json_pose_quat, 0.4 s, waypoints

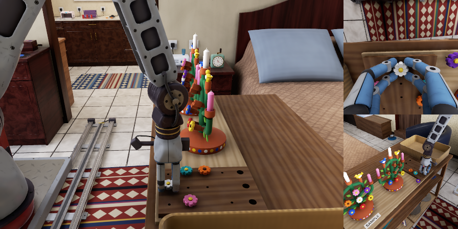R 659 141 43, -1 1 -100, 0 100 1, 14, tips 18 -15 147, 18 15 146, -18 15 147, -18 -15 147. Base. Camera 652 -433 512, 3 90 -42, 100 -4 -1
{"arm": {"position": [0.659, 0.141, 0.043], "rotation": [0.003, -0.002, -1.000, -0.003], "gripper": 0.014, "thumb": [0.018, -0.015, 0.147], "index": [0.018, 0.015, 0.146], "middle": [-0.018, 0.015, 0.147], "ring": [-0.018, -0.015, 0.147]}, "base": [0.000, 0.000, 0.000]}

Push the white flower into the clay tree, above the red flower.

{"arm": {"position": [0.659, 0.141, 0.051], "rotation": [0.003, -0.002, -1.000, 0.001], "gripper": 0.000, "thumb": [0.018, -0.003, 0.141], "index": [0.018, -0.002, 0.139], "middle": [-0.018, -0.002, 0.138], "ring": [-0.018, 0.004, 0.138]}}
